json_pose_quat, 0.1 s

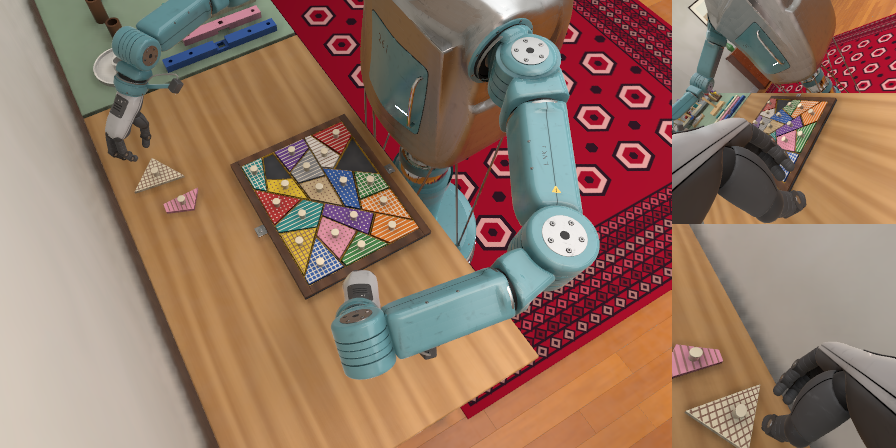R 669 -188 90, 0 0 -100, 91 42 0, 25, tips 15 27 124, 21 66 125, 4 67 125. L 450 398 182, 0 1 -100, 42 91 0, 25, tips 15 -27 125, 21 -67 126, 4 -66 126. Base. Camera 614 622 986, -22 -42 -88, -87 49 -1
{"right": {"position": [0.669, -0.188, 0.090], "rotation": [0.001, 0.537, 0.843, -0.002], "gripper": 0.025, "thumb": [0.015, 0.027, 0.124], "index": [0.021, 0.066, 0.125], "middle": [0.004, 0.067, 0.125]}, "left": {"position": [0.450, 0.398, 0.182], "rotation": [0.002, -0.217, -0.976, -0.002], "gripper": 0.025, "thumb": [0.015, -0.027, 0.125], "index": [0.021, -0.067, 0.126], "middle": [0.004, -0.066, 0.126]}, "base": [0.000, 0.000, 0.000]}

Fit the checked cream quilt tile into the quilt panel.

{"right": {"position": [0.667, -0.182, 0.074], "rotation": [0.002, 0.537, 0.843, -0.002], "gripper": 0.024}, "left": {"thumb": [0.015, -0.027, 0.124], "index": [0.021, -0.068, 0.126]}}
